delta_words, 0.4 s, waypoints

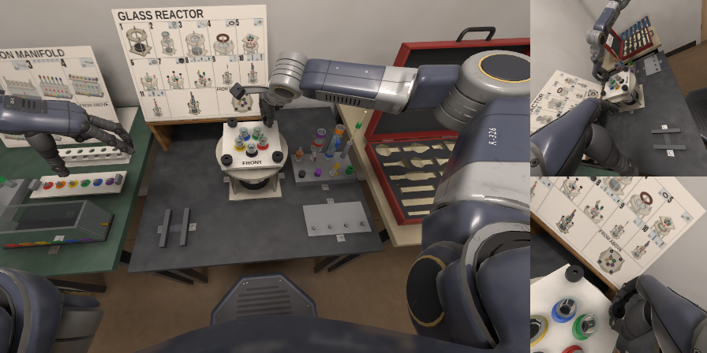R 8 438 483, 0 100 0, -21 0 98, 20, tips 13 28 124, 23 64 125, 6 63 124, -10 43 56, -22 42 51. L -321 314 240, 0 100 0, -86 0 -51, 96, tips 15 11 123, 24 -105 124, 6 -105 125, -10 -40 66, -22 -39 59. Base. Camera 608, 0 84 54, 100 0 0

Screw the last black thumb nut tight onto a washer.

R right 0 cw 19 close 16t508538482i498479491m498482490r500500500l500500500 L right 0t500500500i500500501m500500500r500500499l500500500 B500500500
